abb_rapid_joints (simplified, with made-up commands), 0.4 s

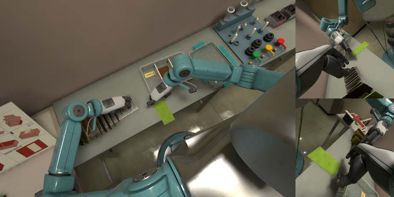R joints 44 7 -61 99 54 -76 -26, 354 90 51, 0 -1 -100, -8 100 -1, 36, tips 16 12 112, 15 82 113, 6 44 74. L joints 17 64 -23 111 107 -63 -66, 372 248 94, 2 -23 -97, -11 97 -23, 15, tips 15 -32 124, 21 -62 126, 4 -62 125. Torso joints 311. Base. Camera 134 204 786, 32 -9 -94, -40 -91 -5
T_ROB_R: MoveAbsJ [44.2,7.5,-60.6,99.0,53.6,-76.3,-26.2], v10, fine, tool0;
T_ROB_R: g_MoveTo 35.9;
T_ROB_R: Set_thumb [15.6,12.1,111.8];
T_ROB_R: Set_index [15.2,82.2,112.9];
T_ROB_R: Set_middle [6.2,43.8,74.0];
T_ROB_L: MoveAbsJ [17.4,64.1,-22.7,111.1,107.3,-63.4,-66.1], v10, fine, tool0;
T_ROB_L: g_MoveTo 14.7;
T_ROB_L: Set_thumb [14.8,-32.2,124.1];
T_ROB_L: Set_index [21.4,-61.9,125.9];
T_ROB_L: Set_middle [3.8,-61.8,125.0];
Set_torso [311.2];
Set_base [0.0,0.0,0.0];

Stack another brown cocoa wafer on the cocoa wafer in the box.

T_ROB_R: MoveAbsJ [42.2,7.6,-61.8,96.3,52.5,-73.1,-28.4], v80, fine, tool0;
T_ROB_R: g_MoveTo 35.8;
T_ROB_R: Set_thumb [15.5,12.0,111.8];
T_ROB_R: Set_index [15.5,81.9,112.5];
T_ROB_R: Set_middle [6.2,43.9,73.6];
T_ROB_L: MoveAbsJ [28.5,62.8,-27.9,103.5,98.3,-73.4,-63.4], v200, fine, tool0;
T_ROB_L: g_MoveTo 15.0;
T_ROB_L: Set_thumb [14.8,-32.0,124.1];
T_ROB_L: Set_index [21.4,-62.5,125.3];
T_ROB_L: Set_middle [3.8,-61.9,125.0];
Set_base [-0.2,-0.1,0.0];
